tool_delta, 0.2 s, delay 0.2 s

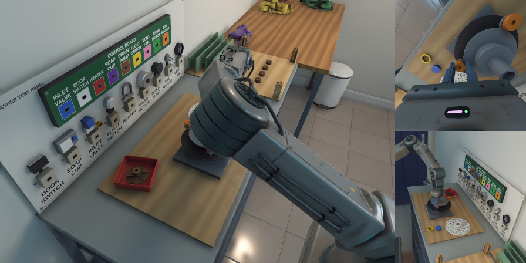R 118 567 647, 0 100 1, -91 0 -42, 25. Base. Camera 1527, 3 69 72, 100 -4 0

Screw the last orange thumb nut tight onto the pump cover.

R501500501500500509475 B500500500
